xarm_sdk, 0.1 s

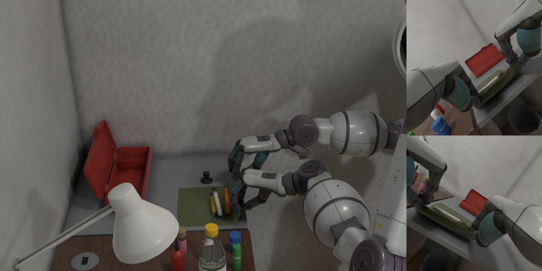R 555 -54 60, 48 22 -85, 77 36 53, 0, tips 21 45 152, 27 60 154, 6 56 152. L 497 101 60, 53 6 -84, -84 -7 -53, 0, tips 20 -42 152, 26 -59 153, 6 -56 152. Base. Camera 69 1449 1043, 32 -82 -47, -94 -35 -4
right.set_servo_cartesian([554.9, -53.7, 60.2, 148.0, -0.1, 114.8])
right.set_gripper_position(0)
right.move_thumb(21.3, 44.6, 151.6)
right.move_index(27.3, 60.5, 154.0)
right.move_middle(6.5, 56.2, 152.2)
left.set_servo_cartesian([496.6, 100.8, 59.7, -147.7, 1.0, -84.6])
left.set_gripper_position(0)
left.move_thumb(20.2, -42.3, 152.4)
left.move_index(26.1, -59.2, 153.4)
left.move_middle(6.3, -55.5, 151.5)
base.move(0.0, 0.0, 0.0)

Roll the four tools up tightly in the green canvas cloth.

right.set_servo_cartesian([569.3, -48.2, 74.9, 157.0, -0.2, 115.3])
right.move_thumb(24.3, 66.6, 143.6)
right.move_index(28.3, 42.5, 146.0)
right.move_middle(6.8, 52.6, 150.3)
left.set_servo_cartesian([511.8, 107.2, 74.3, -156.5, 0.9, -86.8])
left.move_thumb(24.2, -69.3, 142.4)
left.move_index(28.1, -42.2, 145.4)
left.move_middle(6.5, -51.7, 150.2)
base.move(-0.1, -0.2, 0.0)
